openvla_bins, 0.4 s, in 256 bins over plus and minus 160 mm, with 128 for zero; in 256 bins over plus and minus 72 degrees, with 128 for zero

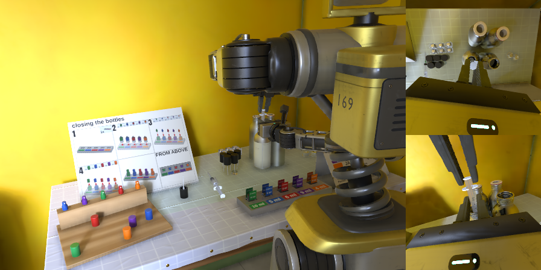R 241 -52 1228, -23 -31 92, 97 -11 20, 15. L 237 -103 1216, -1 79 61, 99 -9 13, 16. Base. Camera 1293, -4 -95 -31

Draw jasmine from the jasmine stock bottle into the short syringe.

128 128 128 128 128 128 0 128 125 127 128 128 128 20 128 128 128
